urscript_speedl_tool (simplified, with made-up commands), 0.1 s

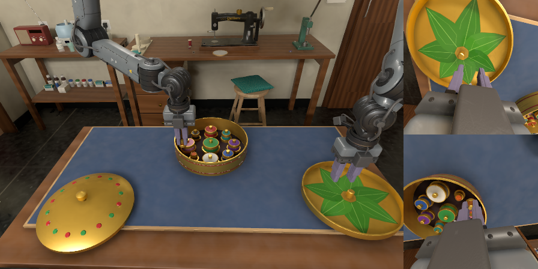R -79 494 624, 0 100 0, -100 0 5, 11. L 385 512 466, -1 100 0, -100 -1 4, 34. Base. Camera 596, -2 60 80, 100 3 0

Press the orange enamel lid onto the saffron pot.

right: speedl(in_tool([0.014, -0.099, 0.006, 0.00, 0.00, 0.00]), a=5)
right: rq_move(254)
left: speedl(in_tool([0.056, -0.088, 0.019, 0.00, 0.00, 0.00]), a=5)
left: rq_move(162)
set_base([0.000, 0.000, 0.00])
